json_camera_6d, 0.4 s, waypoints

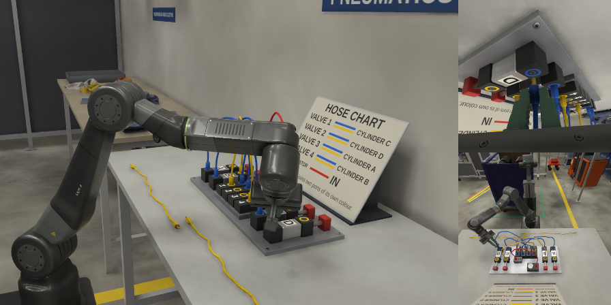R 108 141 1082, 4 48 88, -99 -7 9, 12. Base. Camera 551, 2 -95 -30
{"arm": {"position": [0.108, 0.141, 1.082], "rotation": [-0.103, 0.874, -0.475, -0.994, -0.070, 0.086], "gripper": 0.012}, "base": [0.000, 0.000, 0.000]}

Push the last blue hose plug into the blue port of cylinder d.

{"arm": {"position": [0.109, 0.142, 1.086], "rotation": [-0.108, 0.880, -0.462, -0.993, -0.076, 0.087], "gripper": 0.000}, "base": [0.000, 0.000, 0.000]}
